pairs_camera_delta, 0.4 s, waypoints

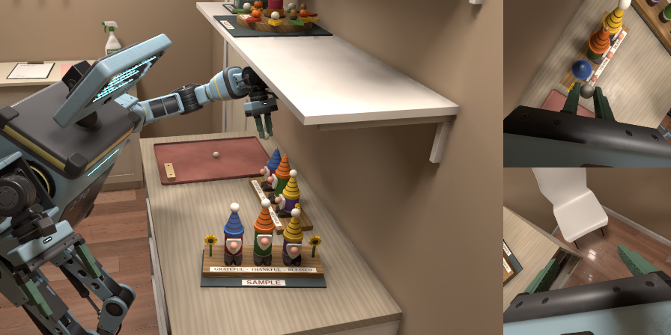R -342 233 909, 46 87 16, -48 40 -78, 110. L 50 -118 1691, 19 96 18, -80 26 -54, 25. Base. Camera 920, 5 -88 -48

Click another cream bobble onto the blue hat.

R: position x=+0 y=+0 z=+0 rotation rx=+0.0 ry=+0.0 rz=+0.0 | L: position x=+40 y=+11 z=-24 rotation rx=-1.7 ry=-7.4 rz=-5.4 grip=-9 | base forward=+0 left=+0 turn_left=+0.0
